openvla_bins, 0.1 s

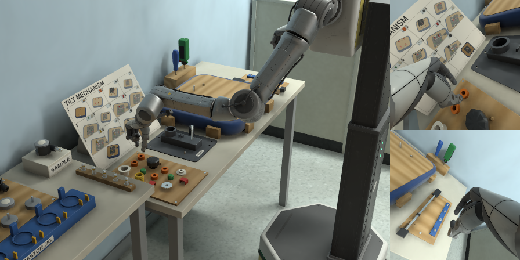R 420 -386 2693, 0 88 48, -88 -23 42, 7, tips 17 34 122, 18 68 124, 7 47 80, -11 43 71. L -209 59 2111, 0 88 48, 59 38 -71, 17, tips 15 -27 134, 16 -74 136, 7 -47 80, -11 -44 71. Base. Camera 1116, 0 -88 -48

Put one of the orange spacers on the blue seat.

128 128 128 128 128 128 18 128 128 128 128 128 128 128 128 128 128 128 128 128 130 129 128 128 128 43 128 128 128 128 128 128 128 128 128 128 128 128 128 128 128
